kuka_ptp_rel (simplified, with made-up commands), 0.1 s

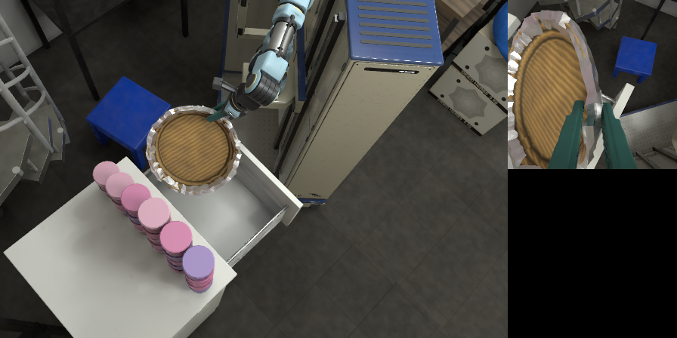R joints 47 -9 29 101 154 -85 96, 469 -322 1256, -11 -49 -86, -93 35 -8, 19. Torso joints 623. Camera 1105 -323 2503, -35 9 -93, -1 99 10

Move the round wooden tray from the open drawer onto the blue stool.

PTP_REL {A1 0.59, A2 -0.78, A3 -0.24, A4 -0.46, A5 -0.58, A6 -1.87, A7 1.76}
GRIP(0.0)
